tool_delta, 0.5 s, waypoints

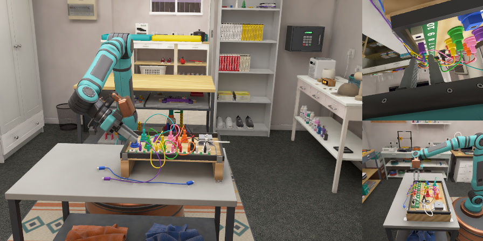R -162 428 1184, 79 61 -2, 3 0 100, 21. Camera 568, 1 29 96, 100 -2 0

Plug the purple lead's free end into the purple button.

R495456445507563510500
